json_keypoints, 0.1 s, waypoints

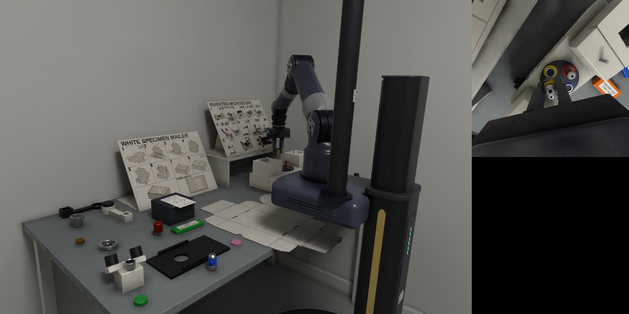R 515 -372 921, 0 -1 -100, -51 -86 1, 24. Base. Camera -442 996 1265, 66 -72 -22, -74 -68 2
{"arm": {"points": [515.0, -371.3, 1040.8, 525.8, -353.1, 920.7, 503.6, -390.8, 921.0]}, "base": [0.0, 0.0, 0.000]}

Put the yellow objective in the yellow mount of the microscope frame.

{"arm": {"points": [514.6, -370.8, 1018.0, 524.6, -354.5, 897.9, 504.3, -388.2, 898.1]}, "base": [0.0, 0.3, 0.000]}
